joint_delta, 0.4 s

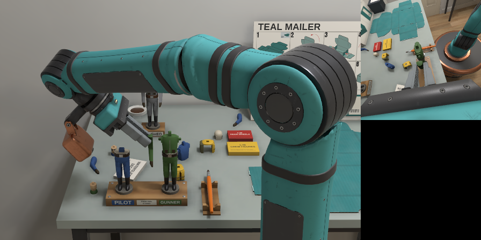R joints -8 -3 110 -30 108 -42, 507 -39 162, -47 -54 -70, -76 65 0, 15. Base. Camera -282 534 718, 67 -58 -46, -65 -76 0

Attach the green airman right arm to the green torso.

R506491512491495499497 B500500500
